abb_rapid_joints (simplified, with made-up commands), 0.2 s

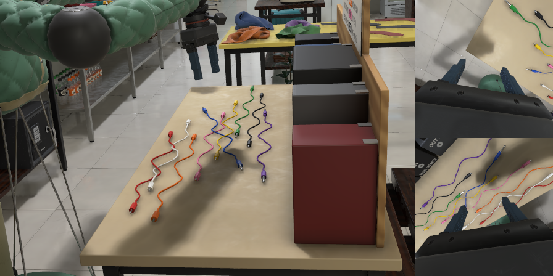R joints 86 37 -85 116 -101 95 -79, 693 -64 221, 14 -6 -99, -38 -92 1, 79. L joints -47 83 49 125 80 -89 51, 546 580 213, 13 6 -99, 35 -94 -1, 79. Torso joints 684. Base. Camera 945 -1605 567, -16 93 -32, 99 15 -7
T_ROB_R: MoveAbsJ [85.6,36.8,-85.1,116.1,-101.0,95.3,-79.2], v10, fine, tool0;
T_ROB_R: g_MoveTo 79.1;
T_ROB_L: MoveAbsJ [-46.9,83.4,48.6,125.3,79.9,-89.0,50.8], v10, fine, tool0;
T_ROB_L: g_MoveTo 79.0;
Set_torso [684.4];
Set_base [0.0,0.0,0.0];

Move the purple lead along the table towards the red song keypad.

T_ROB_R: MoveAbsJ [84.8,38.1,-86.8,114.8,-105.7,95.8,-72.9], v200, fine, tool0;
T_ROB_R: g_MoveTo 70.1;
T_ROB_L: MoveAbsJ [-48.1,89.0,44.5,124.4,75.7,-82.2,64.5], v300, fine, tool0;
T_ROB_L: g_MoveTo 70.0;
